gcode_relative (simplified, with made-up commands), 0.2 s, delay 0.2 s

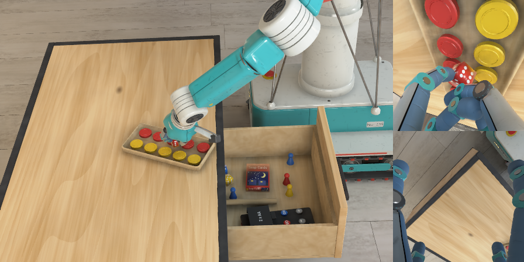R 413 -133 691, 0 0 -100, 0 100 0, 126, tips 0 -73 123, 72 0 123, 0 72 123, -72 0 123. L 449 452 414, 21 -50 -84, -30 79 -54, 0, tips 0 -11 107, 15 0 126, 0 16 80, -16 0 126. Camera 332 1707 1463, 4 -77 -63, -100 -1 -6

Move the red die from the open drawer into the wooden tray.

T2 G91 G1 X-0.3 Y0.5 Z-6.6
